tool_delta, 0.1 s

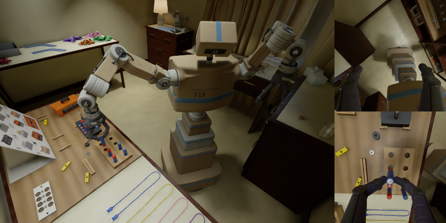R -317 627 548, 0 100 0, 71 0 71, 12, tips 0 -15 145, 0 14 146. L 508 443 643, 0 100 0, -97 0 -25, 126, tips 0 75 146, 0 -74 147. Base. Camera 1556, 1 64 77, 100 -2 0

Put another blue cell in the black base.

R500500493499500500488t500518492i500474487 L500501500500500500500 B500500500
